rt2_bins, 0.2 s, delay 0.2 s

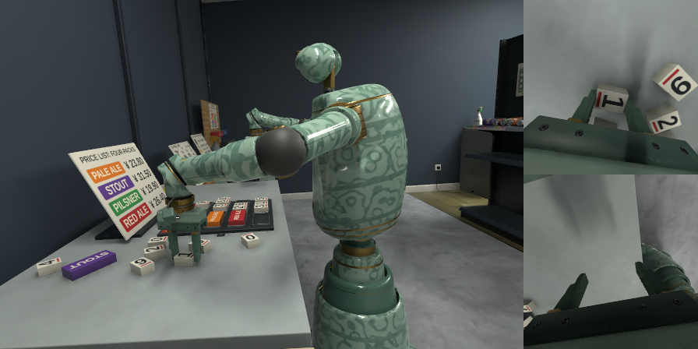R 397 -389 999, 0 0 -100, -99 -11 0, 85. L 492 384 872, 1 0 -100, 99 -14 1, 49. Base. Camera 206 1041 1188, 12 -98 -18, -99 -11 -7

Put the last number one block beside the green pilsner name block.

0 128 128 128 128 128 128 58 131 117 144 127 130 130 173 128 128 128
